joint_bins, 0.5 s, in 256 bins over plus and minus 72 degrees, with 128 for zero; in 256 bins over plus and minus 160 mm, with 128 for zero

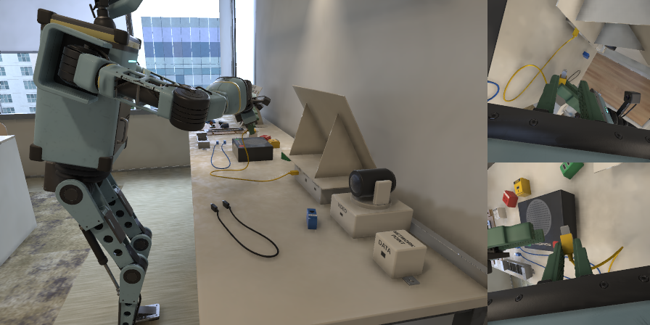R joints 82 29 -72 92 -109 60 -124, 558 -31 162, 29 51 -81, 14 -86 -50, 15. L joints 73 24 -56 74 100 -58 -133, 583 15 186, 11 -85 -52, 24 -49 84, 30. Torso joints 488. Base. Camera 304 -1206 417, 18 93 -31, 98 -19 -1

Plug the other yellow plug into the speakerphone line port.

136 102 104 139 85 167 178 0 130 133 129 131 128 122 130 0 128 128 128 128
